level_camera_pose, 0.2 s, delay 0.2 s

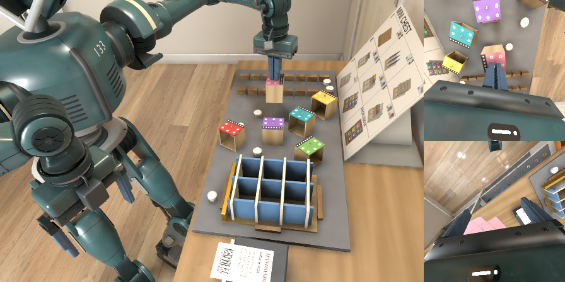R -236 449 312, 0 100 0, 60 0 80, 110. L 122 540 838, 1 100 -1, -85 1 53, 3. Base. Camera 706, -8 68 73, 99 11 0
R441612328500600500560500580110 L530635459501600499415501553003 B500500500

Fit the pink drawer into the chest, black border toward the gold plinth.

L531630451499600498403500522000
